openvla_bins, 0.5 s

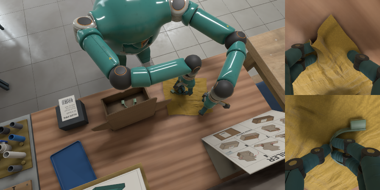R 215 -19 913, 3 47 88, -64 -67 38, 0, tips 0 -11 146, 12 7 145, -12 5 145. L 315 59 891, -1 35 94, -52 80 -31, 50, tips 0 33 145, 12 -33 146, -12 -34 146. Base. Camera 1646, 1 -36 -93

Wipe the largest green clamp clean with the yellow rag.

100 89 132 128 128 128 0 128 128 128 128 128 128 128 128 128 128 128 128 128 128 128 101 128 128 128 128 128 128 128 128 128 128 128 128
